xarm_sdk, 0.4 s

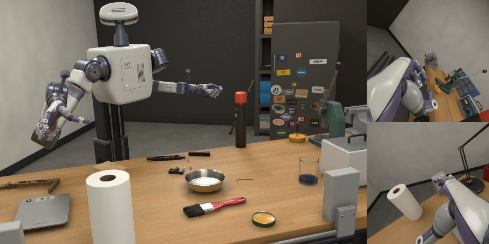R 490 -599 295, 84 13 -53, 17 -98 3, 96, tips 15 -37 106, 21 130 107, 4 130 108, -13 131 104, -31 125 83. L 304 442 219, 96 -27 -9, -27 -96 0, 15, tips 18 -26 107, 17 -68 108, 7 -43 74, -10 -40 66, -22 -39 59. Base. Camera 1503 -1202 619, -64 72 -27, 75 65 -4
right.set_servo_cartesian([490.2, -599.0, 295.2, 176.2, -57.9, 12.9])
right.set_gripper_position(850)
right.move_thumb(14.9, -36.5, 105.9)
right.move_index(21.1, 130.0, 107.2)
right.move_middle(3.8, 130.4, 108.3)
right.move_ring(-12.7, 130.8, 104.4)
right.move_little(-30.8, 125.0, 83.5)
left.set_servo_cartesian([304.3, 442.0, 219.1, -178.9, -84.7, -16.6])
left.set_gripper_position(129)
left.move_thumb(17.7, -26.0, 106.8)
left.move_index(17.0, -67.9, 108.3)
left.move_middle(6.7, -43.0, 74.2)
left.move_ring(-9.8, -40.2, 65.8)
left.move_little(-21.5, -39.3, 59.4)
base.move(0.0, 0.0, 0.0)

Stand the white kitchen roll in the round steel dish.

right.set_servo_cartesian([586.4, -632.3, 268.9, 178.2, -58.3, 4.1])
right.move_thumb(14.8, -36.7, 105.7)
right.move_index(21.0, 130.0, 107.2)
right.move_middle(3.8, 130.2, 108.6)
right.move_ring(-12.6, 130.7, 104.0)
right.move_little(-30.9, 125.4, 82.9)
left.set_servo_cartesian([304.0, 442.1, 219.1, -179.0, -84.7, -16.6])
left.set_gripper_position(131)
left.move_thumb(17.2, -25.6, 106.7)
left.move_index(16.7, -67.9, 108.2)
left.move_middle(6.7, -43.0, 73.8)
left.move_ring(-9.9, -40.4, 65.2)
left.move_little(-21.3, -39.3, 59.6)
